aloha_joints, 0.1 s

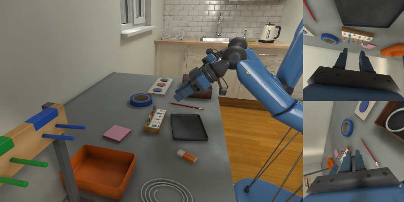R joints -9 2 132 0 -85 -119, 546 -142 138, 75 12 -65, -48 -57 -67, 14. L joints -24 16 113 -13 -82 14, 616 28 131, 74 -8 -67, 11 99 0, 37. Torso joints 635. Camera 642 657 409, 11 -89 -44, -99 -13 0
[-0.427, 0.279, 1.965, -0.235, -1.432, 0.247, 0.40, -0.159, 0.032, 2.312, -0.005, -1.478, -2.075, 0.15, 0.635]

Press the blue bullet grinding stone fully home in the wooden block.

done
